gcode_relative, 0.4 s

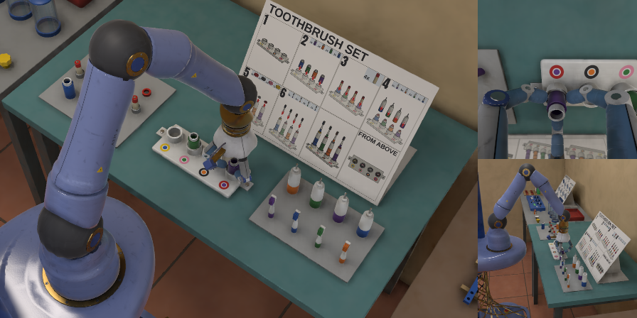R 448 -79 887, 0 0 -100, 50 87 0, 30, tips 0 -24 133, 20 11 132, -20 11 132. Base. Camera -285 -560 2186, 48 31 -82, 58 -81 4

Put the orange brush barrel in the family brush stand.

G91 G1 X0.1 Y0.0 Z4.2 A0.0 B0.0 C0.0 S38.0
